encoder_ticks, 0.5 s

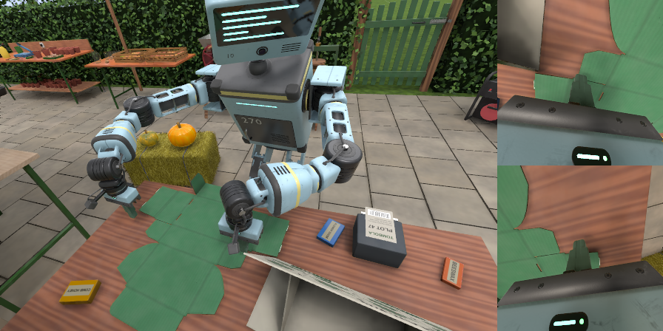R joints 121 35 -101 64 -84 82 -155, 642 -298 53, 0 0 -100, 6 -100 0, 0. L joints 110 20 -81 68 80 -92 50, 619 132 51, -1 -1 -100, 5 -100 1, 0. Torso joints 370. Base. Camera 941 347 657, -70 -37 -62, -41 91 -9
3427,2445,901,2776,1088,2975,285,0,3303,2278,1128,2824,2963,1003,2620,0,370,0,0,2048

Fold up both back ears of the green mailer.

3427,2446,901,2777,1088,2975,285,0,3302,2276,1128,2821,2962,1005,2619,0,370,0,0,2048
